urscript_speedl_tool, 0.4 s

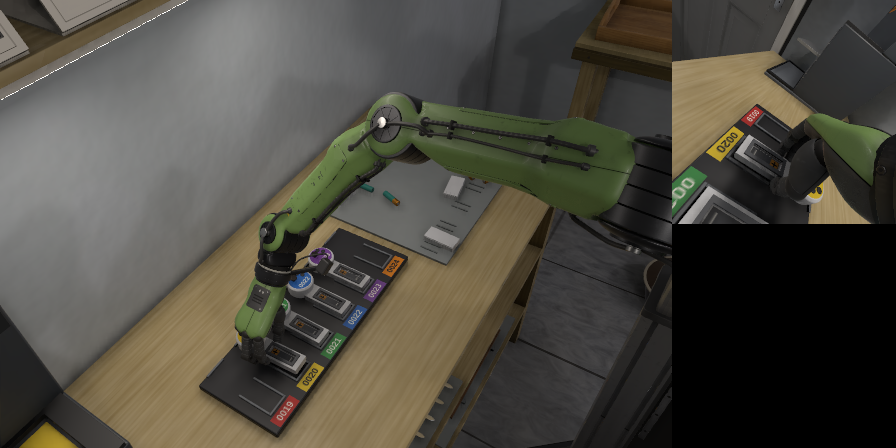R -167 878 590, -1 100 0, -53 -1 -85, 28, tips 16 24 124, 24 67 126, 7 68 125, -11 43 56. Base. Camera 918, -4 70 72, 100 5 0

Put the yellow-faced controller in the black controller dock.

speedl(in_tool([0.002, 0.000, -0.021, 0.02, 0.08, -0.06]), a=5)
rq_move(220)
set_thumb([0.000, 0.000, 0.000])
set_index([0.000, 0.000, 0.000])
set_middle([0.000, 0.000, 0.000])
set_ring([0.000, 0.000, 0.000])
set_base([0.000, 0.000, 0.000])
